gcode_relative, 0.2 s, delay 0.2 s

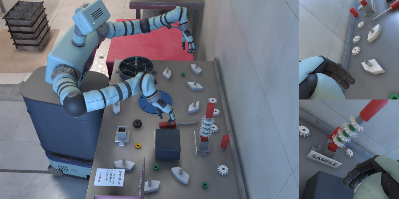R 621 -292 160, 0 0 -100, 94 -33 0, 29, tips 13 20 103, 18 60 105, 4 63 105. L 652 245 168, 0 0 -100, -73 69 0, 33, tips 13 -17 104, 18 -62 105, 4 -64 105. Base. Camera 732 -1127 1089, -15 70 -69, 98 21 0

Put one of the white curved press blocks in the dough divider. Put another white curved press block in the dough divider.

T1 G91 G1 X18.8 Y-30.6 Z-3.4 A0.1 B0.1 C-8.1 S36.4
T2 G91 G1 X20.3 Y12.4 Z-25.2 A0.3 B0.1 C-7.9 S36.5
